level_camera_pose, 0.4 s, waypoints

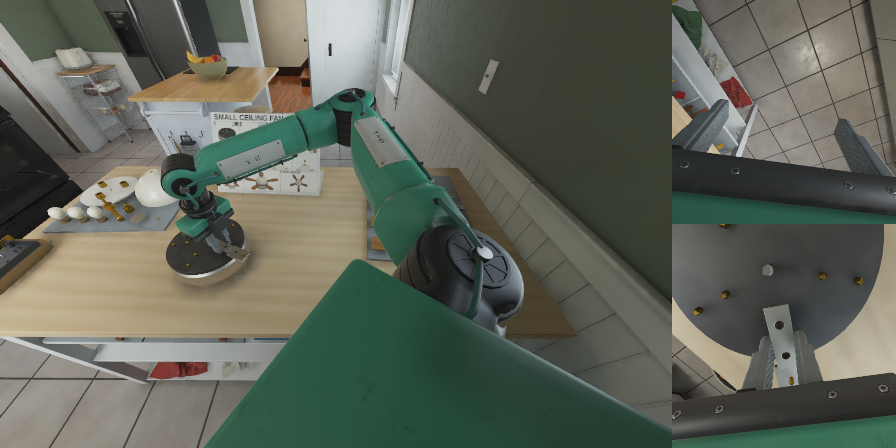R -298 455 376, 0 100 0, 44 0 90, 21. L -614 204 -216, 0 100 0, -57 0 -82, 110. Base. Head -55 45. Camera 570, 0 71 71, 100 0 0
R426614344500600500544500590021 L346551196500600500443500418110 B500500500 E500500

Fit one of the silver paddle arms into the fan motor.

R426617344500600500543500590000
